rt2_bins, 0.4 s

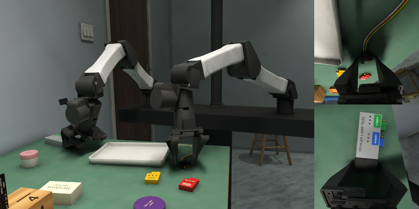R 521 -390 18, -5 -42 -90, -99 13 -1, 75. L 537 50 13, 27 18 -95, -54 84 0, 49. Camera 1194 294 293, -88 -44 -16, -44 90 -3

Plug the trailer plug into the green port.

0 128 128 128 128 128 128 2 126 126 128 129 127 127 87
